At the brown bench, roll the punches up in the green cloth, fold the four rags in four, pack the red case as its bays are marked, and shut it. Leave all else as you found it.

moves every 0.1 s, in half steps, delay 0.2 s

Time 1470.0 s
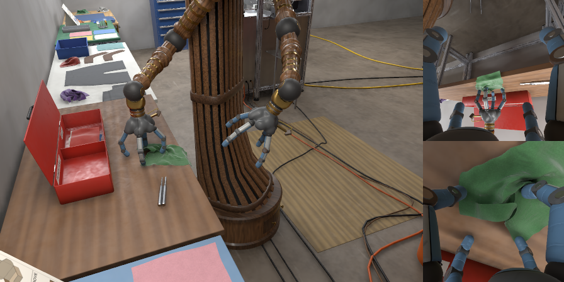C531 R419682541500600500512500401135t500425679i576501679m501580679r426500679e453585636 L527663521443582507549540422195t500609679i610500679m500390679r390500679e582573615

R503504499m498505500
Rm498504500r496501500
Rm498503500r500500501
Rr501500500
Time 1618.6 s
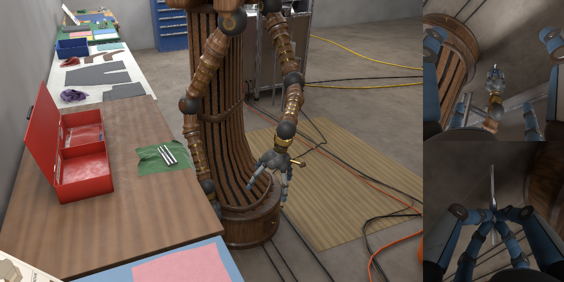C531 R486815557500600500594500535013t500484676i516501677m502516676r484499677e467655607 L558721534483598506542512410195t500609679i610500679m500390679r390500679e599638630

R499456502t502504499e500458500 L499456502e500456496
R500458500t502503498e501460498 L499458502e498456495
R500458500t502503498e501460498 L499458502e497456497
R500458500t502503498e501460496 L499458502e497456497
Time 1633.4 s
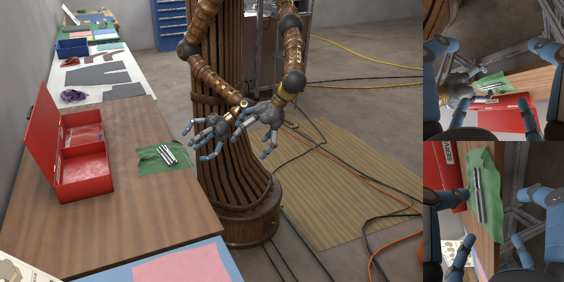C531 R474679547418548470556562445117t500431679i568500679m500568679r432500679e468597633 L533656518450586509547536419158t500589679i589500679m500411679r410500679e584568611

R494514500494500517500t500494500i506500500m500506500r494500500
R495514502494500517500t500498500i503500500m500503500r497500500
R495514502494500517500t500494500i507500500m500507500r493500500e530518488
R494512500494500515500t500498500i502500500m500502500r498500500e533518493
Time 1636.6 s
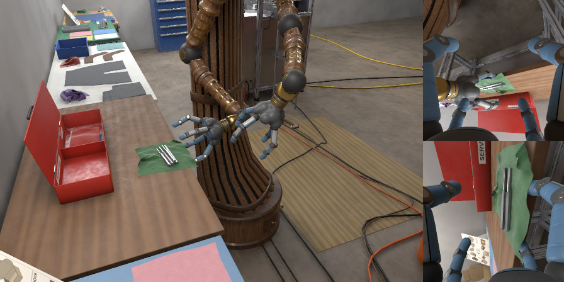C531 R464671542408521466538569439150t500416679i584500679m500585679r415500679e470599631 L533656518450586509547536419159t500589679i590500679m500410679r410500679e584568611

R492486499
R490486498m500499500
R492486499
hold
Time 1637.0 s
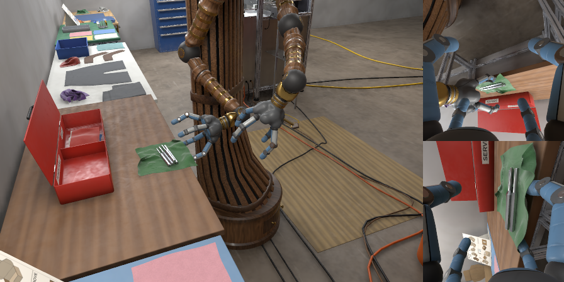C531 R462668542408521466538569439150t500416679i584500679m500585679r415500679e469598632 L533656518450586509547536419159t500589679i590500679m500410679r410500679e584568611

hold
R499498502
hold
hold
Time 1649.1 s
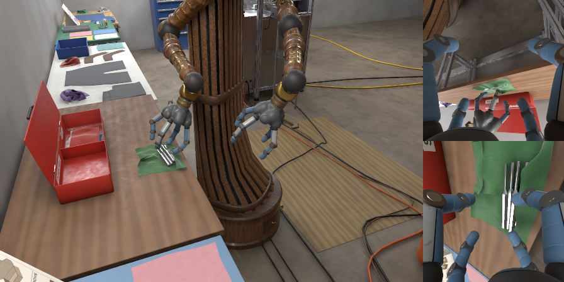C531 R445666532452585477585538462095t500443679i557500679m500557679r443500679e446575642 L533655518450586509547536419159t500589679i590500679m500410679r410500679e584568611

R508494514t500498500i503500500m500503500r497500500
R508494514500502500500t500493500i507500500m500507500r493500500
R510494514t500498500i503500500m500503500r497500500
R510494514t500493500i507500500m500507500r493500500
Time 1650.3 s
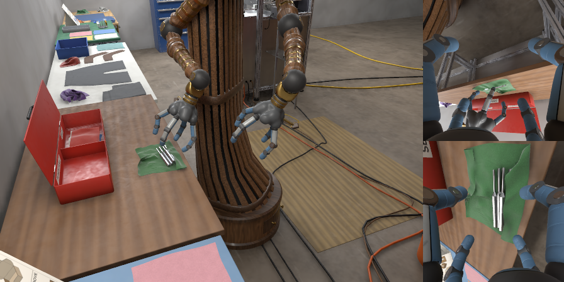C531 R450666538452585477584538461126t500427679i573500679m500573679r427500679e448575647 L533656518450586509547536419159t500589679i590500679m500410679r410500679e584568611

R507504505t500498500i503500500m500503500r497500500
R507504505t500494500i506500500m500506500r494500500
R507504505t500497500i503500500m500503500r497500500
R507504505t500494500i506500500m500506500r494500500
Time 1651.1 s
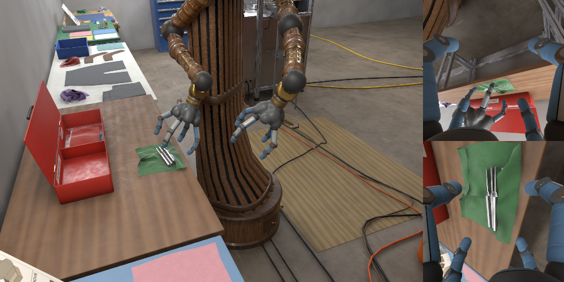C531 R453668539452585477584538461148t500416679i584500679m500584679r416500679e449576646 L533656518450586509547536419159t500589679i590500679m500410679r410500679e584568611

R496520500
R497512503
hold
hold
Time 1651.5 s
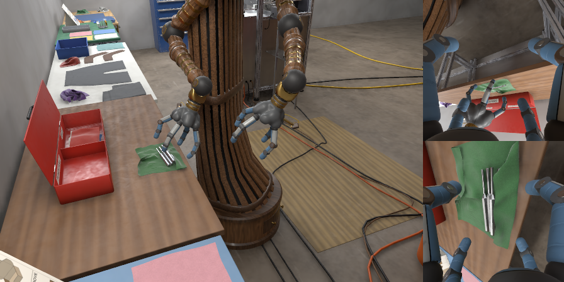C531 R452673538452585478584538461149t500416679i584500679m500584679r416500679e450578645 L533656518450586509547536419159t500589679i590500679m500410679r410500679e584568611

hold
R504498501t500502500i498500500m500498500r502500500
R506500500t500504500r503500500
R506500500501500498500t500505500i497500500m500498500
R506500502t500509500i491500500m500492500r509500500
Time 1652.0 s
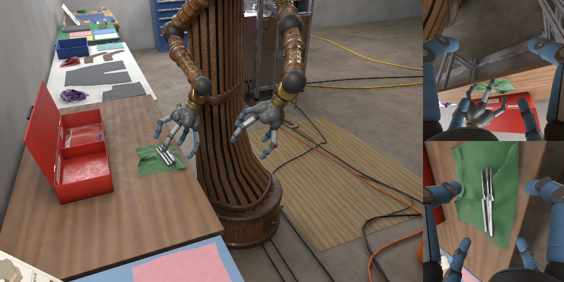C531 R453673539452585478584538461148t500416679i584500679m500584679r416500679e450578645 L533656518450586509547536419159t500589679i590500679m500410679r410500679e584568611

R507498503t500502500i496500500m500496500r504500500
R507500503t500502500i492500500m500492500r508500500
R508500501501500498500t500496500i499500500m500498500r501500500
R508500501t500501500i497500500m500496500r503500500
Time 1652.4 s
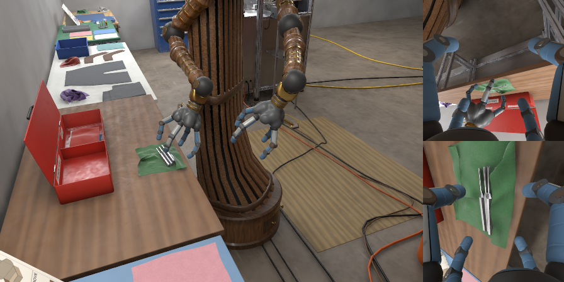C531 R454673539452585478584537461135t500424679i577500679m500578679r423500679e450578645 L533656518450586509547536419159t500589679i590500679m500410679r410500679e584568611

R508500501t500502500
R506500502501500498500t500504500i497500500m500496500r503500500
R506500502t500505500i497500500
R506498502i494500500m500494500r507500500
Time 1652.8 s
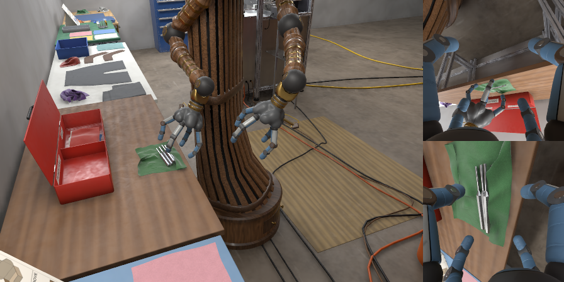C531 R456674538453586478585537462132t500423679i575500679m500574679r426500679e451579645 L533656518450586509547536419159t500589679i590500679m500410679r410500679e584568611

R507498503501498498500t500511499i483500498m500484498r517500498
R507500503t500503500i496500500m500496500r504500500
R506500502t500503500i497500500m500497500r502500500
R506500502t500502500i503500501m500503501r497500501
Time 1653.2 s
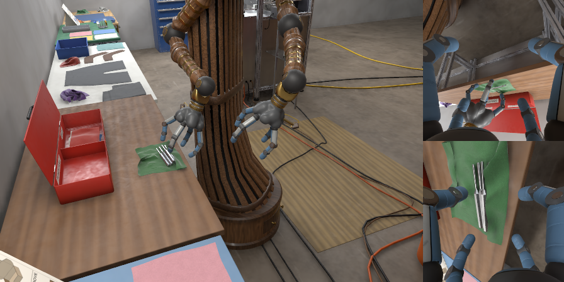C531 R457674538454586479585536462117t500430679i567500679m500567679r434500678e451579644 L533656518450586509547536419159t500589679i590500679m500410679r410500679e584568611

R506500502501500498500
R507500503i497500500m500498500r502500500
R506502502t500501500i497500500
R503504503t500507499i489500498m500489498r511500498
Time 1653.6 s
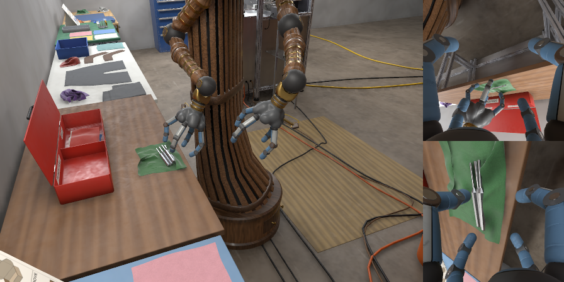C531 R459674538455587479586535463111t500434679i565500679m500565679r435500679e451579644 L533656518450586509547536419159t500589679i590500679m500410679r410500679e584568611

R502506505501500498500t500505500i496500500m500496500r504500500
R502506505t500504500i496500500m500496500r504500500
R503506503t500504501i498500501m500498501r502500501
R505506504i496500501m500496501r504500501
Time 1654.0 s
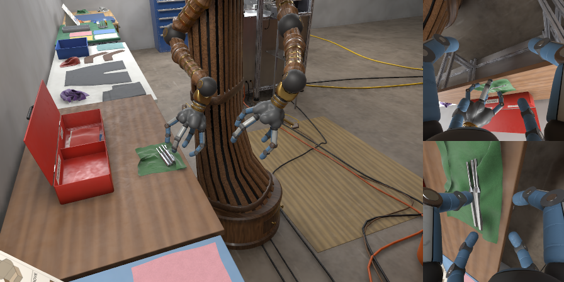C531 R460675538456587479586535463099t500440678i558500678m500558678r442500678e451580644 L533656518450586509547536419159t500589679i590500679m500410679r410500679e584568611

R505506504t500504500i496500500m500496500r504500500
R503506503501500498500t500505500i495500500m500495500r505500500
R503506503t500505500i495500500m500495500r505500500
R503506503t500505500i495500500m500495500r505500500
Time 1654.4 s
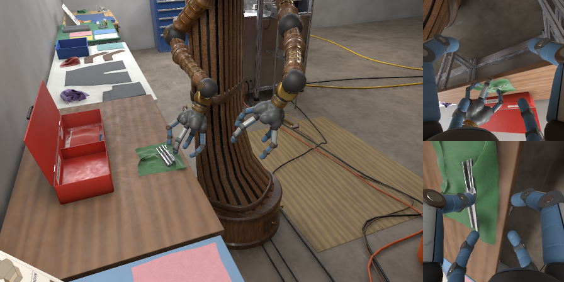C531 R461677539456587479586535463092t500444679i555500679m500555679r445500679e452581643 L533656518450586509547536419159t500589679i590500679m500410679r410500679e584568611

R503506503t500505500i495500500m500495500r505500500
R503506503499500497500t500505500i495500500m500495500r505500500
R505506504t500505500i495500500m500495500r505500500
R505506504t500505500i495500500m500495500r505500500
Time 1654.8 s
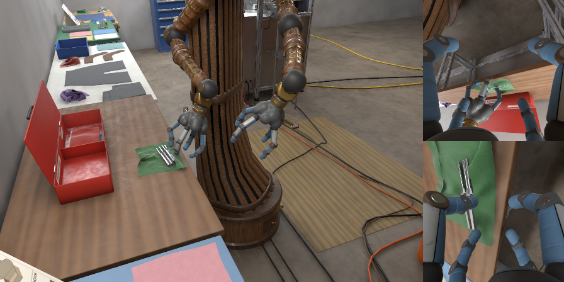C531 R462678539457588480586534463079t500450679i549500679m500549679r451500679e452581643 L533656518450586509547536419159t500589679i590500679m500410679r410500679e584568611

R503506503t500505500i495500500m500495500r505500500
R503506503501500498500t500505500i496500500m500495500r505500500
R501510503t500505499i493500498m500493498r507500498
R497514501501500498500t500502500i498500500m500498500r501500500
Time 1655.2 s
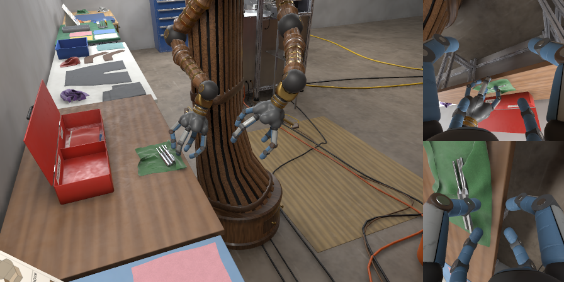C531 R463680539458588479587533463067t500457679i543500679m500543679r457500679e453581643 L533656518450586509547536419159t500589679i590500679m500410679r410500679e584568611

R496514500501500496500
R496514500501500496500t500499501i502500501m500502501
R491508501505500491500t500499500
R489500500507500488500
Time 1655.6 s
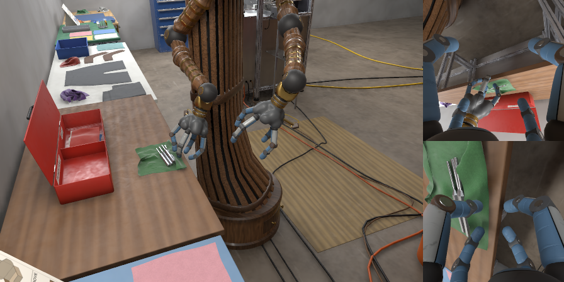C531 R462683539459589480587532463059t500461679i539500679m500539679r460500678e453582642 L533656518450586509547536419159t500589679i590500679m500410679r410500679e584568611

R492496499504500491500
R497498501501500496500
R499498502
Rt500499501
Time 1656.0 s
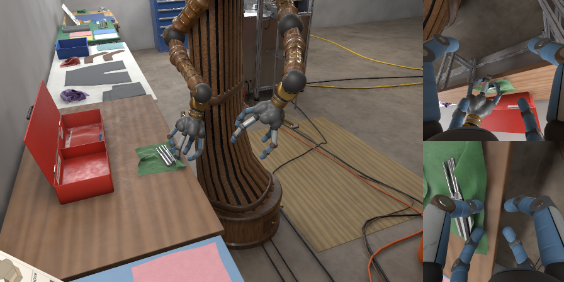C531 R461684539465592483589527464060t500460678i540500679m500540679r460500678e451581641 L533656518450586509547536419159t500589679i590500679m500410679r410500679e584568611

hold
Rt500499500r499500501
Rt500499500
R499500502
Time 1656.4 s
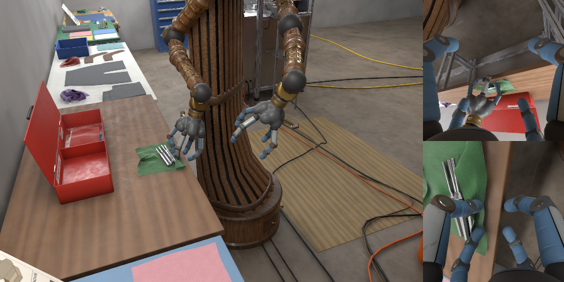C531 R461684539466592484589527464061t500460679i540500679m500540679r460500678e451581641 L533656518450586509547536419159t500589679i590500679m500410679r410500679e584568611

hold
hold
R496492500503500493500t500498500i502500500m500502500r497500500
R494484500506500485500
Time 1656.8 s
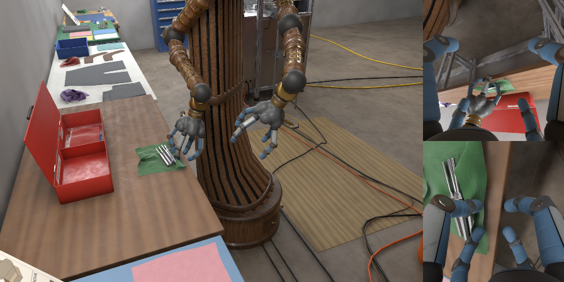C531 R461684539466592484589527464061t500460679i540500679m500540679r460500679e451581641 L533656518450586509547536419159t500589679i590500679m500410679r410500679e584568611

R492482499508500484500r497500500
R490484498507500488500i499500500m500499500r501500500
R488486498503500493500t500504499i494500498m500494498r506500498
R488486498501500496500t500507497i489500496m500489496r512500496
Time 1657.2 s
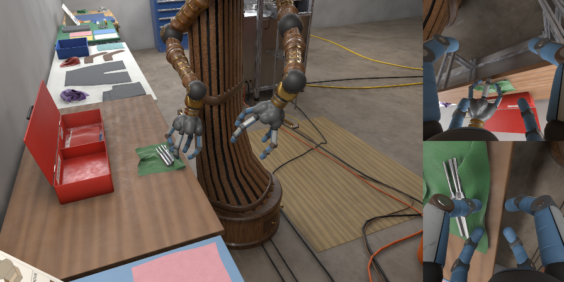C531 R460682538473595487591521465064t500458679i542500679m500542679r457500679e448579640 L533656518450586509547536419159t500589679i590500679m500410679r410500679e584568611

R488488498496500505500t500509497i486499495m500487495r513500495
R489492500493500514500m500491497
R489496500491500518500i495500499r504500499
R490496498491500518500t500493503i508500504m500509504r491500504
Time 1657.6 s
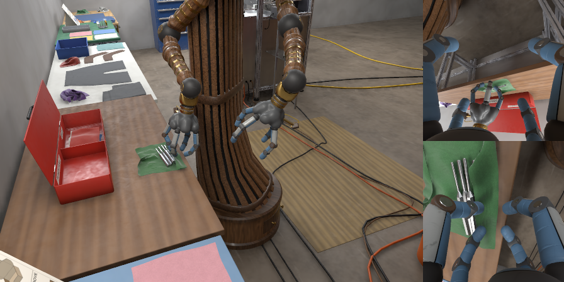C531 R458679537475596488592519465048t500465676i533500676m500532675r468500675e446577640 L533656518450586509547536419159t500589679i590500679m500410679r410500679e584568611

R488498498493500514500t500494504i510500505r490500505
R488498498496500509500t500495503m500509504
R492498499498500506500
hold
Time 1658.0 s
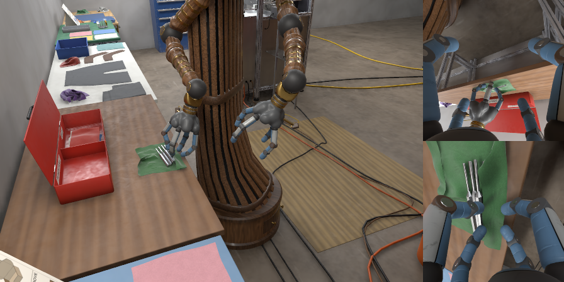C531 R455678537463591482589528464053t500462678i535500678m500535677r465500677e448578642 L533656518450586509547536419159t500589679i590500679m500410679r410500679e584568611

hold
hold
R497490503502500494500t500499500i502500500m500501500r499500500
R496482500505500487500t500498500i503500500m500502500r498500500
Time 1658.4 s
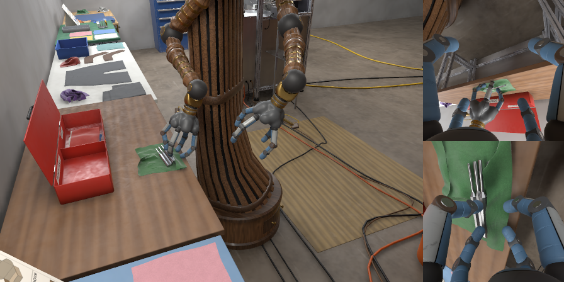C531 R454678536461590482588530464058t500461679i538500679m500538679r462500679e449579641 L533655518450586509547536419159t500589679i590500679m500410679r410500679e584568611

R494478500507500486500
R494480500507500486500m500502500r498500500
R493486497507500486500t500498500i503500500m500503500r497500500e496498494
R491492495506500485500i502500500m500502500e505508493
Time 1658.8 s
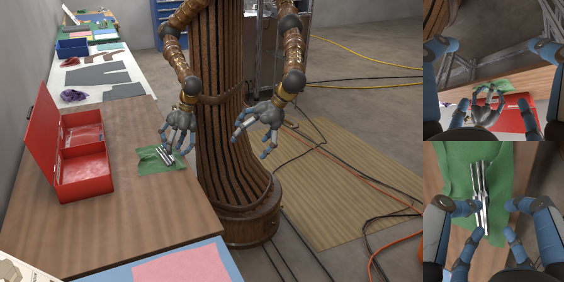C531 R453675536469594485590525465061t500459679i540500679m500540679r460500679e446576641 L533656518450586509547536419159t500589679i590500679m500410679r410500679e584568611

R492496493506500485500t500496500i504500500m500504500r496500500e498506489
R492496493507500486500t500498500i502500500m500502500r498500500e489500483
R489496494507500486500t500495500i505500500m500505500r495500500
R489496494506500485500t500498500i502500500m500502500r498500500
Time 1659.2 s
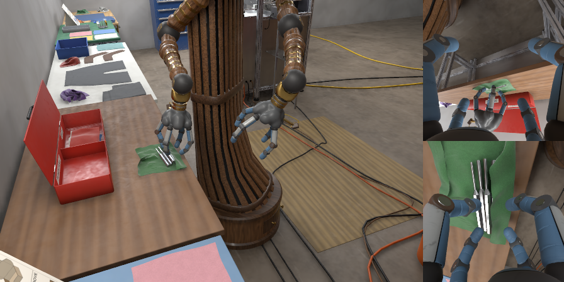C531 R452674535480597490593516466067t500456679i543500679m500543679r457500679e445576640 L533655518450586509547536419159t500589679i590500679m500410679r410500679e584568611

R490496492505500487500t500495500i505500500m500505500r495500500e494504483
R490496492507500488500t500499500i502500500m500502500r498500500e503512482
R492496493507500486500t500495500i505500500m500505500r495500500e500510478
R491496495506500485500t500499500i502500500m500502500r498500500e491504478
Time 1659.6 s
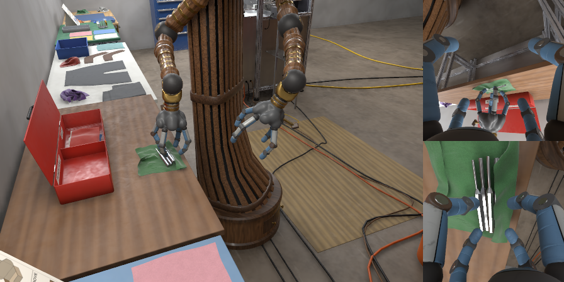C531 R450673533490599495594508466076t500452679i548500679m500547679r453500679e443576637 L533656518450586509547536419159t500589679i590500679m500410679r410500679e584568611

R489496494506500485500t500495500i505500500m500506500r494500500e488502476
R488494493507500486500t500499500i502500500m500502500r498500500
R490496492507500486500t500494500i506500500m500506500r494500500
R492498493505500487500m500504500r496500500
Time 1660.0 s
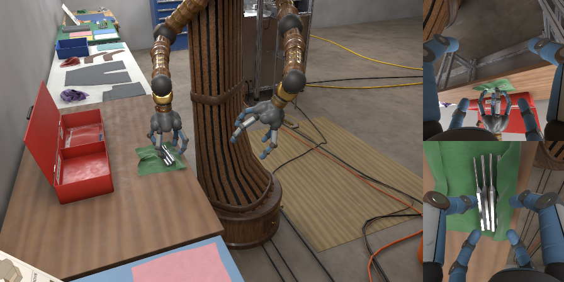C531 R449673531501600501594499466084t500448679i552500679m500552679r448500679e442577633 L533655518450586509547536419159t500589679i590500679m500410679r410500679e584569611

R495502496505500487500
R497506501504500489500
R499510502504500489500m500501500r499500500
R497512501506500489500t500499500i501500500m500502500r498500500
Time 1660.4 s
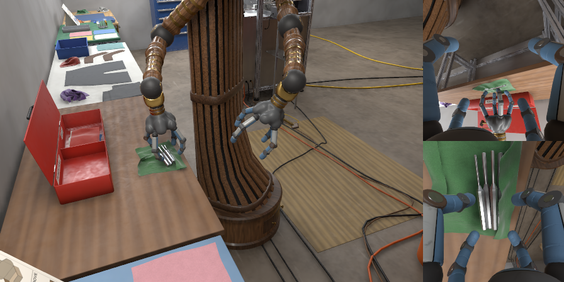C531 R448673529511599505594491466093t500443679i556500679m500556679r444500679e440577628 L533656518450586509547536419159t500589679i590500679m500410679r410500679e584569612

R497512501505500491500
R498512499504500491500t500498500i502500500
R497512501504500489500
R499510502504500491500
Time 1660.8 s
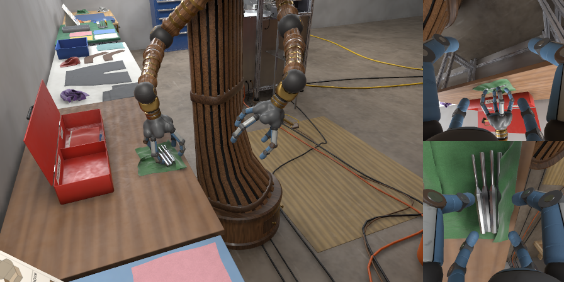C531 R447676530519598509593485466096t500443679i557500679m500558679r442500679e439578624 L533656518450586509547536419159t500589679i590500679m500410679r410500679e584569612

R505506504502500494500
R512502507
R517500511
R522498510
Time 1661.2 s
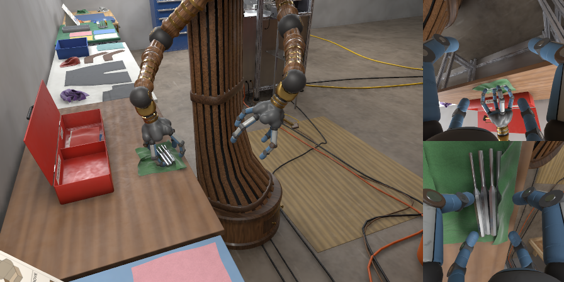C531 R448678530525596511592480465097t500441679i558500679m500558679r442500679e439579621 L533656518450586509547536419159t500589679i590500679m500410679r410500679e584569612

R514498507t500501499i500500499
hold
hold
Rt500501500
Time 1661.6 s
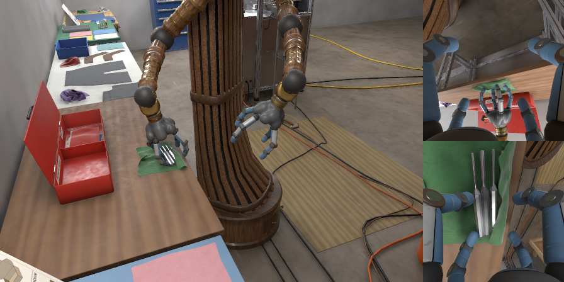C531 R451678531524596511592481465097t500441679i558500679m500558679r442500679e440579623 L533656518450586509547536419159t500589679i590500679m500410679r410500679e584569612

hold
Rt500500501
hold
R497498501
R492494499
R488488498498500506500
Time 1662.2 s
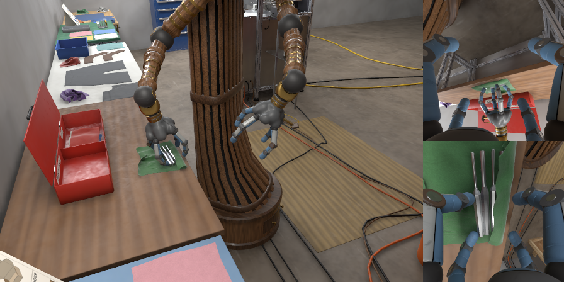C531 R451678531525596511592481465097t500442679i558500679m500558679r442500679e440579623 L533655518450586509547536419159t500589679i590500679m500410679r410500679e584569612

R488482498496500511500
R492478499492500516500
R492474499491500518500
R485476499492496516500t500499500m500501500r499500500
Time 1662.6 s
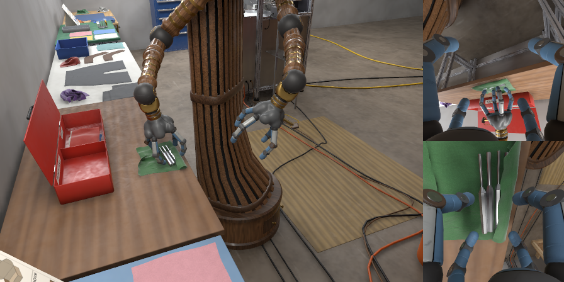C531 R448675530519598509593485466097t500442679i558500679m500558679r442500679e439578623 L533656518450586509547536419159t500589679i590500679m500410679r410500679e584569612

R471480498494486511500e492490504
R459482495495480507500t500498500i502500501m500502500r498500500e494492500
R457482495495478507500e494494498
R460482493495478507500t500498499i502500500m500502499e502502501
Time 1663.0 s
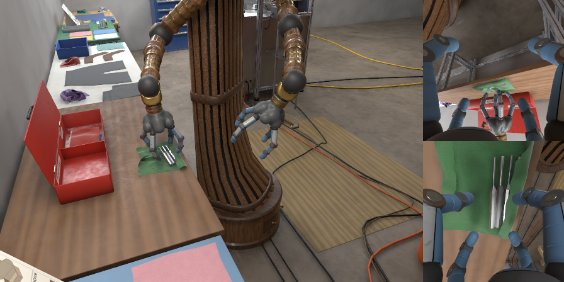C531 R445671529509599505595493471098t500441679i558500679m500559679r441500679e438575627 L533655518450586509547536419159t500589679i590500679m500410679r410500679e584569611

R459480495493478506500m500502500r499500500e510510502
R459480495495478507500t500498500i502500500m500502500r498500500e506506500
R459482495495478509500e499498497
R467486496495482507500t500499500e499500497
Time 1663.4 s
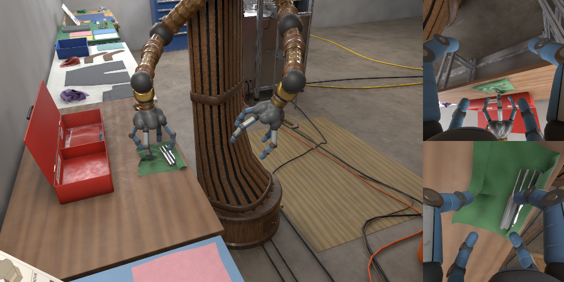C531 R434667527503600502599497490102t500439679i560500679m500561679r440500679e439575628 L533655518450586509547536419159t500589679i590500679m500410679r410500679e584568611

Re501504498
R497496501
R501498503500500500500
hold
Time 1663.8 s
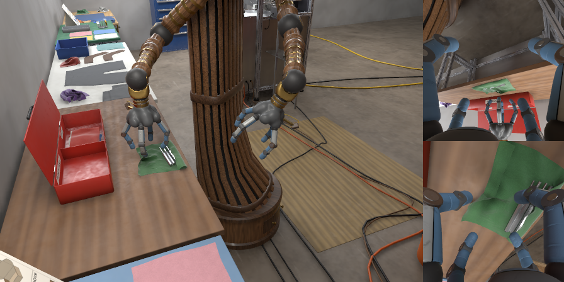C531 R428664526500600500600500500104t500438679i562500679m500562679r438500679e439575629 L532656518450586509547536419159t500589679i590500679m500410679r410500679e584568611

hold
Rt500498501i504500500m500503501r496500501
Rt500488503i523500502m500513502r476500502
Rt500475504i545500499m500529503r455500499
Rt500461500i562500489m500540500r438500488
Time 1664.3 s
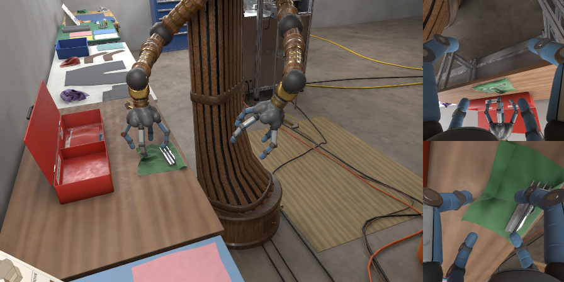C531 R428664526500600500600500500108t500436679i564500679m500563680r436500680e439575629 L533656518450586509547536419159t500589679i590500679m500410679r410500679e584569612

Rt500469498i555500481m500531498r445500481
Rt500482497i534500483m500520496
Rt500491498i516500489r481500487
Rt500494498i510500492r490500492
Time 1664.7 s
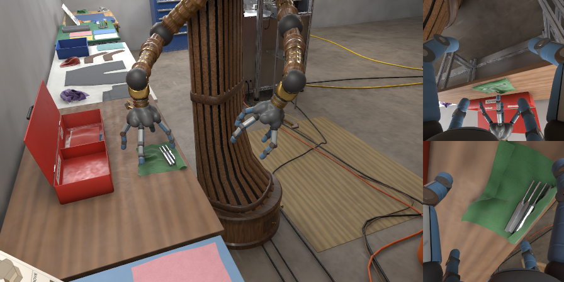C531 R428664526500600500600500500188t500396681i631500668m500603681r368500668e439575629 L533656518450586509547536419159t500589679i590500679m500410679r410500679e584569612

Ri507500494
Rt500500499i505500496
Rt500509500m500495500
R497500501t500514500m500489500r499500499
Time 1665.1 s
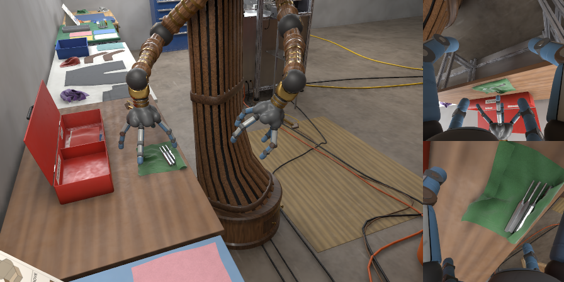C531 R428664526500600500600500500195t500389679i644500659m500609679r355500658e439575629 L533656518450586509547536419159t500589679i590500679m500410679r410500679e584569612

R497502501499502502500t500512500m500488500
R498502499t500508500m500489500
R498502499499502502500t500505500m500489500
R497502501t500505500m500488500
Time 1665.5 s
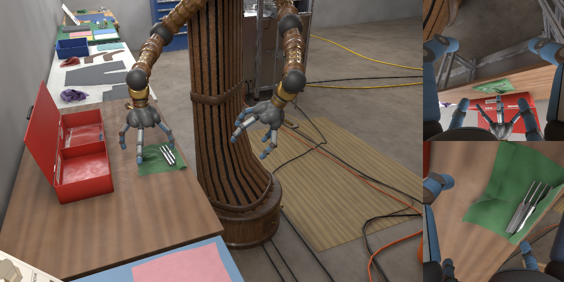C531 R428665526499600500600501499174t500404679i646500657m500597679r354500657e439576629 L533656518450586509547536419159t500589679i590500679m500410679r410500679e584569612

R497502501500504500500t500506500m500488500
Rt500507500m500488500
R498500499499502502500t500508500m500488500
R498502499499502502500t500508500m500488500
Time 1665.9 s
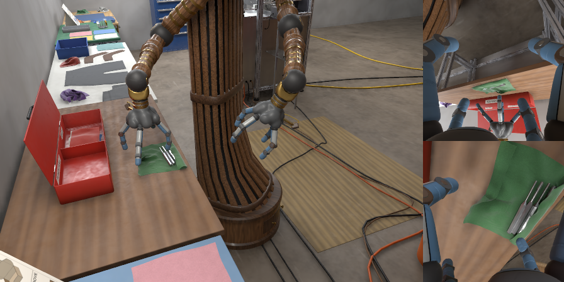C531 R427666526499600500600501497153t500411679i646500657m500583679r354500657e439576628 L533656518450586509547536419159t500589679i590500679m500410679r410500679e584569612

R497502501t500508500m500488500
R497502501500502500500t500508500m500488500
R497502501501502503500t500508500m500488500
R497502501501502503500t500508500m500495500
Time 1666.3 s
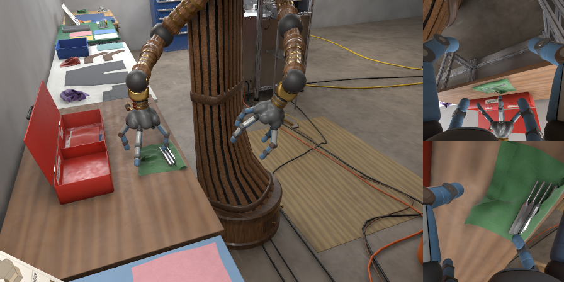C531 R427666525498600500600502496128t500421679i646500657m500568679r354500657e439576628 L533656518450586509547536419159t500589679i590500679m500410679r410500679e584569612

R497502501500504500500t500510500m500495500
R498502499t500512500m500495500
R498500499499502502500t500512500m500495500
R497500501499502502500t500501500
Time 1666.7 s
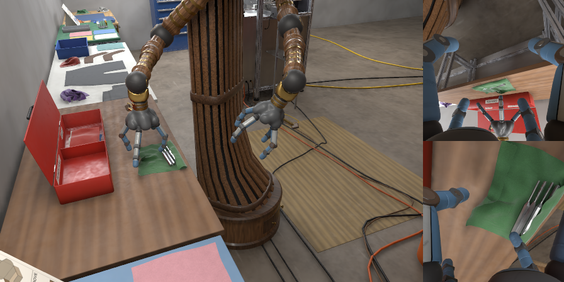C531 R426667525497600500600503493108t500433679i646500657m500560679r354500657e439577627 L533656518450586509547536419159t500589679i590500679m500410679r410500679e584569612

R497502501499502502500t500506499i496500503m500488498r504500503
R497502501t500504500i500501500m500498500r500500501
R498502499500502500500i501500500r499500499
R498502499500504500500t500501500m500501500
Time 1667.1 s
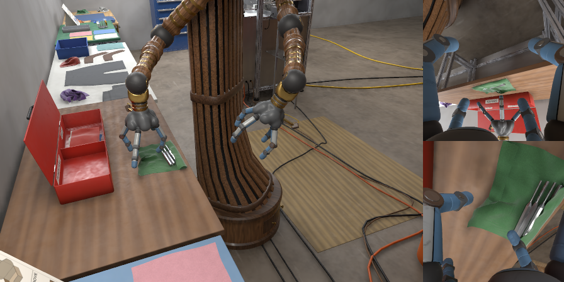C531 R425668525496600500600504492090t500441678i644500659m500551678r356500659e440577627 L533655518450586509547536419159t500589679i590500679m500410679r410500679e584569612

R497502501t500504499i496500504m500493498r503500503
R496500500499502502500t500502500i499500500m500501500r499500500
R496500500499502502500m500499500
R497502501499502502500t500504500i500500499m500496500r502500501
